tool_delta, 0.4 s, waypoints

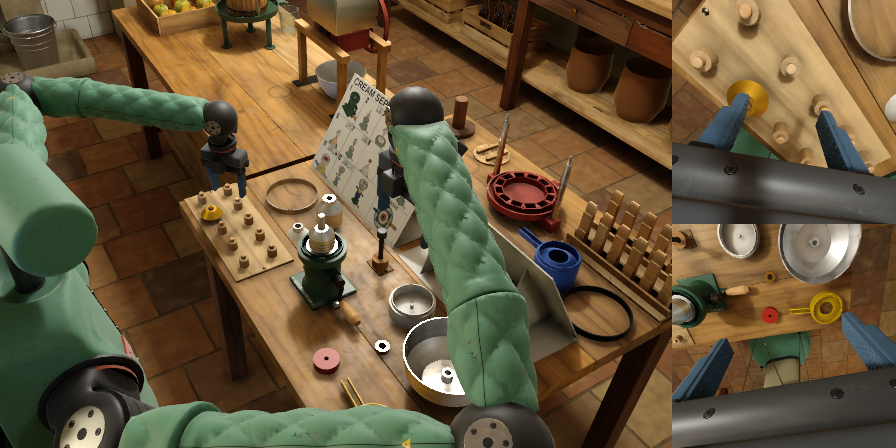R 119 719 850, 0 100 0, 55 0 -84, 110. L -276 1018 1335, 0 100 0, 92 -1 -39, 69. Base. Camera 1112, 0 65 76, 100 0 0

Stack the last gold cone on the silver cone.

R500500500 L473454518500501497500
